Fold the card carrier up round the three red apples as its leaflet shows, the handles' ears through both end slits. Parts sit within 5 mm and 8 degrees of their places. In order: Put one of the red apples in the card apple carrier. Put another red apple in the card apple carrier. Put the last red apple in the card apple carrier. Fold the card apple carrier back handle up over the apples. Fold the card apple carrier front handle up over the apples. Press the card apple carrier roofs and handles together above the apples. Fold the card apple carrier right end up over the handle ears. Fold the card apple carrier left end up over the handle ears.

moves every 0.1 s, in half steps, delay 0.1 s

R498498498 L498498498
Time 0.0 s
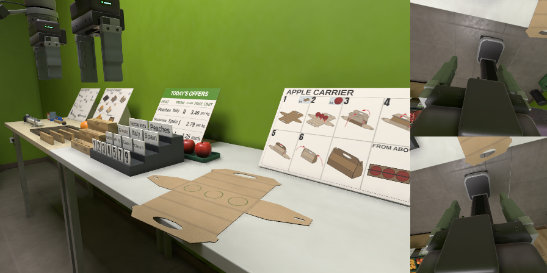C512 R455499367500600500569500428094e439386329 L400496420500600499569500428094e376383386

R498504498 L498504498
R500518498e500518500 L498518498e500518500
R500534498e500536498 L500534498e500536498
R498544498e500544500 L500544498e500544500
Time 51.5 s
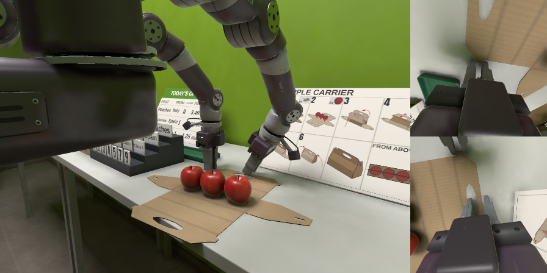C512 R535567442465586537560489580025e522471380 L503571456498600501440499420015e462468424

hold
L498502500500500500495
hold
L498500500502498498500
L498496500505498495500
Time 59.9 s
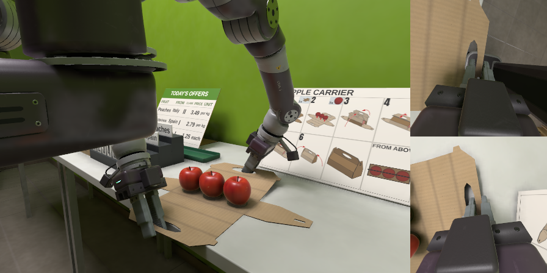C512 R534567440466586537560489580015e522469380 L474574366532586461441486421017e449455388

L496500497500500500497
hold
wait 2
L498478502
R498492498 L499456506
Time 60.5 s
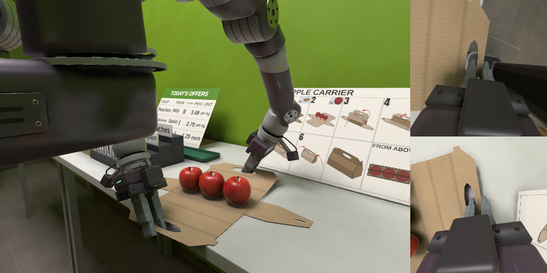C512 R534567440466586537560489580015e522469380 L474573366532586461441486421016e449455388

R493474493 L502444509
R486456485 L506442511
R483446481498498502500 L510442514500498498500
R482446478495498503500e498470498 L515444517503498496500e477454504
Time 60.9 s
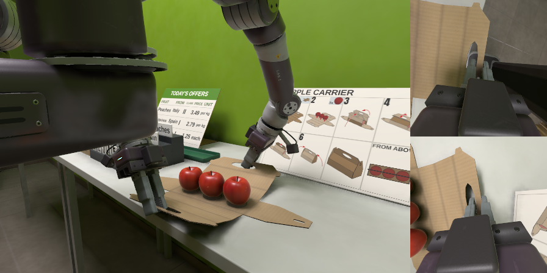C512 R532558438466586538560489579015e521460379 L475560369533586461441486421016e446442389

R480450476495498505497 L518450522505500495500e473458501
R478454474495500503500e497476493 L520454524505500495497e475464503
R477460471495500503497e492488490 L521456528505500495500e484468507
R473462469495500503500e490492486 L523462531507500495500e492470509
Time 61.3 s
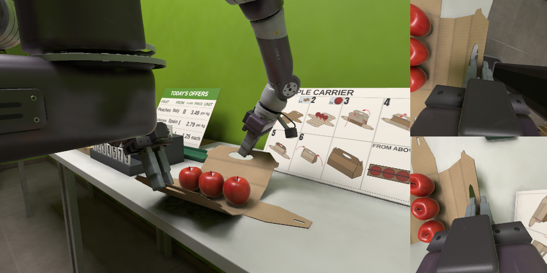C512 R528548433463586535560493580011e518451374 L479550374535586464440491420012e440433389

R472464466495500503497 L526466533507500495497
R470470464495498503500 L526470533505500495500
R482484478 L518482522503500496497
R493494495498500500497
